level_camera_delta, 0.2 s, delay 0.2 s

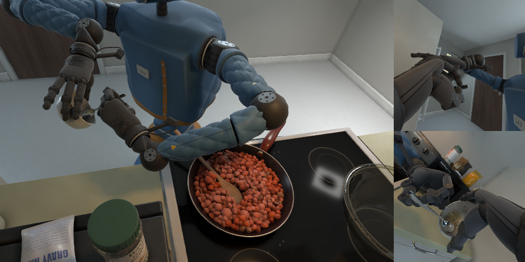R -278 443 475, -14 87 -48, 8 -47 -88, 96, tips 11 -14 120, 30 110 121, 6 107 127, -22 144 97. L -195 445 529, -33 26 91, 71 70 6, 0, tips 16 -36 107, 24 -52 109, 6 -44 69, -13 -41 62. Camera 644, 6 73 68, 100 -8 0

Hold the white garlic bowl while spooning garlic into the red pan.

R500499500500500500496t501517505i498488504m500487501r500500500 L505505491470510489500t502496498i500503498m500500500r500500500
